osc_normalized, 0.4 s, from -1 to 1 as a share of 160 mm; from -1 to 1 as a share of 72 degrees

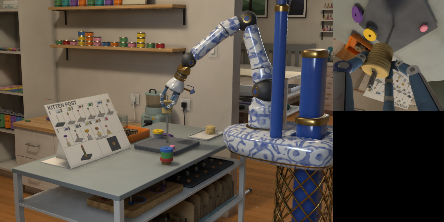R 508 148 219, 43 13 -89, -27 96 1, 35, tips 0 -56 150, 9 6 147, -8 6 147. Base. Camera -749 2000 620, 55 -81 -19, -83 -56 0

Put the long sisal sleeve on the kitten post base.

[0.004, 0.000, -0.398, 0.002, -0.002, 0.000, 0.72, 0.000, 0.000, 0.000, 0.000, 0.000, 0.000, 0.000, 0.000, 0.000, 0.000, 0.000, 0.000]
